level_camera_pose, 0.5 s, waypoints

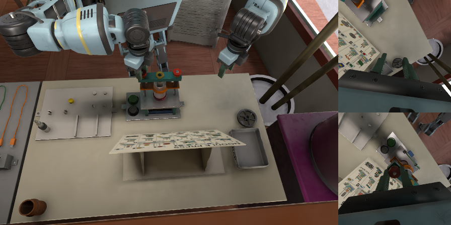R -76 615 463, -1 100 0, 44 0 90, 29. L 236 614 481, 0 100 0, 73 0 68, 44. Base. Camera 866, 3 90 44, 100 -4 0
R481654366499600500544500590029 L559653370500600500573500568044 B500500500

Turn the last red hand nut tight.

R481654366499600500600501504000
